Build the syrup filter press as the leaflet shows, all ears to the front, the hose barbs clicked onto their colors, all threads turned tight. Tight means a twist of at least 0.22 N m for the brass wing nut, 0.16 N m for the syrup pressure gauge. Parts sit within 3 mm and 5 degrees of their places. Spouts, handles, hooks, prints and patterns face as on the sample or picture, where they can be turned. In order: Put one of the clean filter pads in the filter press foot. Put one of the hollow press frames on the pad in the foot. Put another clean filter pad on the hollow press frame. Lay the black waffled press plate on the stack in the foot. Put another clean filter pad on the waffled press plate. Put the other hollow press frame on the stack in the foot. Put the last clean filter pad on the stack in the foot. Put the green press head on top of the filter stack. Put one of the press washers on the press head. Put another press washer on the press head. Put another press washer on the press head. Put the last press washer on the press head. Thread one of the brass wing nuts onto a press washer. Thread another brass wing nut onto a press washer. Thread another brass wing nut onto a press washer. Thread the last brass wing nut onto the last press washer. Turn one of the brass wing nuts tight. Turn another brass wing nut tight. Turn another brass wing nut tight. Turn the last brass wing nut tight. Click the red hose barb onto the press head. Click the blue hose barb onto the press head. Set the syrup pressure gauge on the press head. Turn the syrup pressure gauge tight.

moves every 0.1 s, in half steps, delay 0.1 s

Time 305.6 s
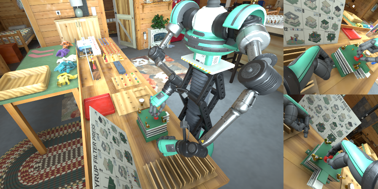C536 R517652407489599499413490452005t514536624i523553625m506558626r490541561l478540555e523601503 L523661373498556583597482515000t521456580i517453624m507456574r490460566l478462560e598570360

Rt502509498i499496499l501500500
Rt502510497i499495499m500494497r500500499
Rt502511497m500493497
Rt502511496i499494497m500492496r500501498l500501499
Rt502513496
hold
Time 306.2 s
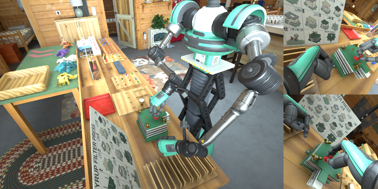C536 R517652407489599499413490452004t514536624i524553625m507558626r490542560l479541554e523601503 L523661373498556583597482515000t521456580i517453624m507456574r490460566l478462560e598570360

Rt501511497i498495499m499493497l500500499
Rt500504499i499498500m500498499l500499500
Rt500499500i500501500m500501500
Rt500498500r500500501l500500501
Rt500498500i500502500m500502500
Rt500498500i500502500m500503500
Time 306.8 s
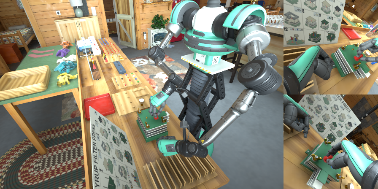C536 R516652407489599499413490452008t514534624i524555625m507559626r490542560l478540554e523601503 L523661373498556583597482515000t521456580i517453624m507456574r490460566l478462560e598570360

Rt500494500i500507500m500506500r500499501
Rt500490499i501512499m500507499r500499503l501499502
Rt501493500i500511500r500498503l501498503
Rt501498500i499506500r500499504l501499504
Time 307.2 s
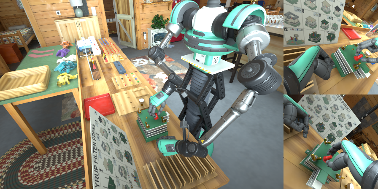C536 R516652407489599499413490452025t515526624i525566625m507566625r490541562l479539556e523601503 L523661373498556583597482515000t521456580i517453624m507456574r490460566l478462560e598570360

Ri499501501r500500502l500500502
Rr500500502l500500502
R502496500i500499500e495494497
R502476500e489490496
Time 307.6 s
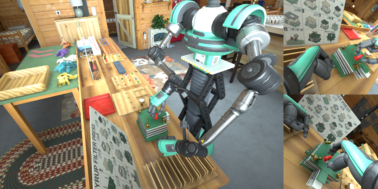C536 R517651407489599499413490452025t515527624i524567626m507567625r490540565l479539559e523600503 L523661373498556583597482515000t521456580i517453624m507456574r490460566l478462560e598570360

R499458506500498500500r500500501
R497460531502488498500
R493470563502476498500
R490486594503464495500
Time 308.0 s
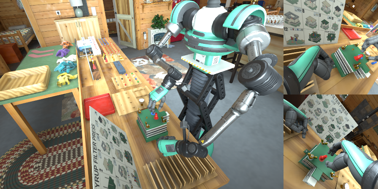C536 R516644413489599499418490444025t515527624i524567625m507567625r491540566l479539559e517598511 L523661373498556583597482515000t521456580i517453624m507456574r490460566l478462560e598570360

R488498615503456495500e458470642
R488506621503454493500e466454653
R488514621505454493500e482444649
R489528617505454495500e498440640
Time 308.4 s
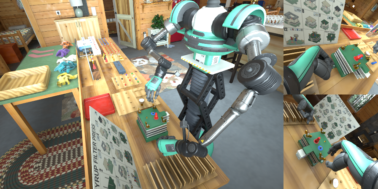C536 R513644439493600498441495420025t515527624i524567625m507567625r491540566l479539559e511590543 L522661374498556583597482515000t521456580i517453624m507456574r490460566l478462560e598570360

R490540613503454493500
R490550611503456493500
R489556607503458495500
R490556603503460495500
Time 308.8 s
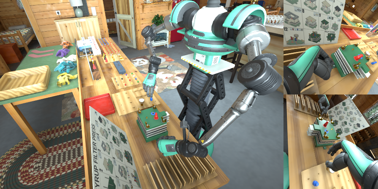C536 R511655463497600499470498404025t515527624i524567625m507567625r491540566l479539559e514577566 L523661373498556583597482515000t521456580i517453624m507456574r490460566l478462560e598570360

R490550592503464493500
R489540572501472496500
R491528551502480498500
R496514528
